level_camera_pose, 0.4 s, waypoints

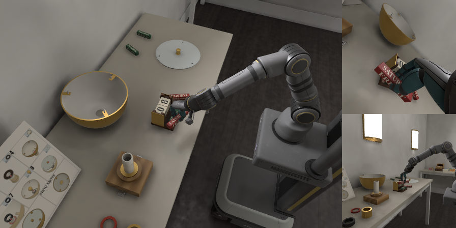R 69 863 651, 1 100 1, -76 0 64, 17, tips 13 23 104, 17 53 105, 3 53 105. Base. Camera 1759, 4 79 61, 100 -5 0
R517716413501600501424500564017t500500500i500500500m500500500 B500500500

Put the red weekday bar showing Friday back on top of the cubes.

R503708432501600502407500538003t501513496i500493497m500495498
